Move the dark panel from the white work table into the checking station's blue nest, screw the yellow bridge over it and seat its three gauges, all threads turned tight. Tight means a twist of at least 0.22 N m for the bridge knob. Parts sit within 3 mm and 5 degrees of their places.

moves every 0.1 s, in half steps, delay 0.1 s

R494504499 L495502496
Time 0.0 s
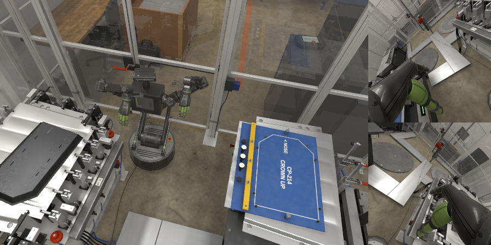C552 R407861535500600500479500402096t515488623i521606624m504606625r487607622l472604602e345844591 L504858555500600500523499597096t515512623i521394624m504394625r487393622l472396602e538855623

R498498497 L499494498
R499490498e539470507 L499486498e526528513
R499480498e536456507 L498474497e526516513
R496468498e535444508 L498464497e529504514
R495460496e537440508 L498454497e526498513
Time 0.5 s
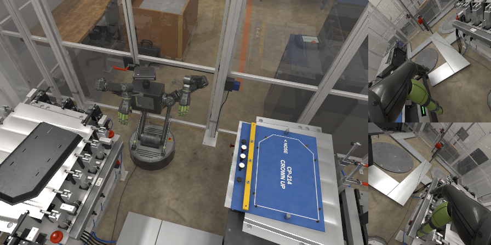C552 R407856535500600500479500402096t515488623i521606624m504606625r487607622l472604602e345839591 L504853556500600500523500597096t515512623i521394624m504394625r487393622l472396602e538850623

R498450497e543438509 L498446497e522492514
R498452497e545438508 L498448497e522492514
R496458498e539440507 L499454498e527498515
R496462498e537440508 L499456498e530500516
R498462497e539440507 L496458498e530500516
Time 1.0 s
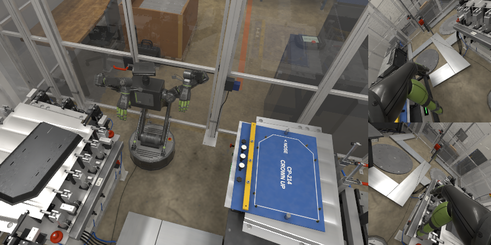C552 R407843535500600500479500402096t515488623i521606624m504606625r487607622l472604602e346828591 L504841555500600500523500597096t515512623i521394624m504394625r487393622l472396602e537837623

R498460497e539438507 L496456498e527498515
R498462497e539440507 L498458497e530500516
R495462496e539440507 L498458497e530502516
R495460496e540440509 L499456498e530500516
R496460498e540438509 L499454498e530500516
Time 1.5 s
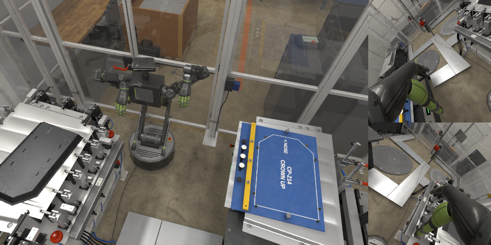C552 R407832535500600500479500402096t515488623i521606624m504606625r487607622l472604602e346816591 L504829555500600500523500597096t515512623i521394624m504394625r487393622l472396602e537826623

R498462497e539438507 L498456497e530502516
R498460497e541438506 L498456497e530500516
R498458497e542438508 L498456497e530500516
R498460497e542438508 L498456497e530500516
R496460498e540436509 L498456497e530500516
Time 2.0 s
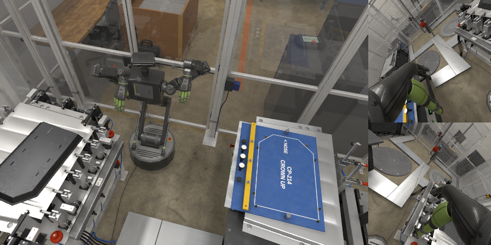C552 R407820535500600500479500402096t515488623i521606624m504606625r487607622l472604602e346805591 L504818555500600500523500597096t515512623i521394624m504394625r487393622l472396602e537814623

R496466498e539438507 L496460498e533504516
R496474498e536444507 L496470498e536514517
R497486495e538458506 L499482498e536526517
hold
hold
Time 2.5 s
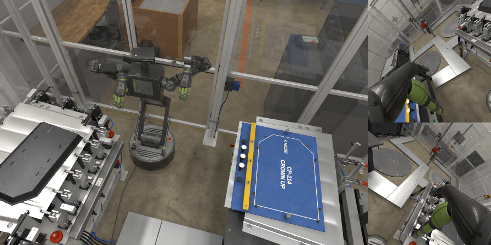C552 R407814534500600500479500402096t515488623i521606624m504606625r487607622l472604602e345798591 L504812556500600500523500597096t515512623i521394624m504394625r487393622l472396602e538808623

R496500498 L498496497
hold
hold
hold
L503500493501496504500
L509504489502492511500
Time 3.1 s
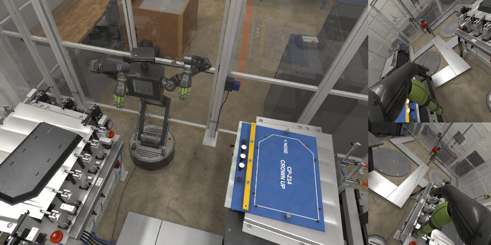C552 R407814535500600500479500402096t515488623i521606624m504606625r487607622l472604602e345798591 L504812556500600500523500597096t515512623i521394624m504394625r487393622l472396602e538808623

L516512484504486517500
L521518478507482524500
L525526473508476533500
L528534464513472540500
L527542455516470545500e552606481
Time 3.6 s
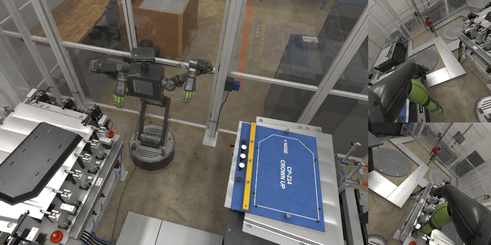C552 R407814535500600500479500402096t515488623i521606624m504606625r487607622l472604602e345798591 L509817551476597504507497600096t515512623i521394624m504394625r487393622l472396602e545817620

L520552445521468548500e550612473
L510568433528466548500e541608464
L496578420536466548500
L479580413540468550500
L471590406546466549500e516598445
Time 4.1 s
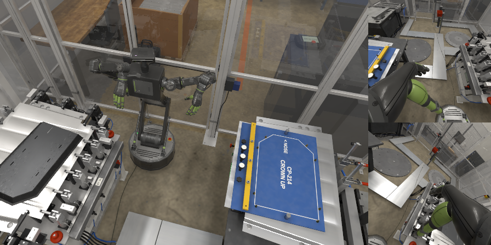C552 R407814534500600500479500402096t515488623i521606624m504606625r487607622l472604602e345798591 L511834536432573512485471594096t515512623i521394624m504394625r487393622l472396602e552836608

L456662404573466539500e504650407
L415666408579478533500e481658384
L383524404538486534500e467568403
L378470411525482529500e475496447
L378518436542480519500e477498460
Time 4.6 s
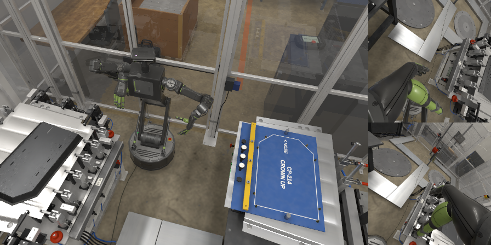C552 R408815533500600500479500402096t515488623i521606624m504606625r487607622l472604602e344797592 L493855515409536520485427566096t515512623i521394624m504394625r487393622l472396602e543864576

L369550447551482511500e468506454
L368548453549482500500e463500453
L372538455542482493500e459494455
L382532460536482485500e462484463
L391526466529482482500e467474469
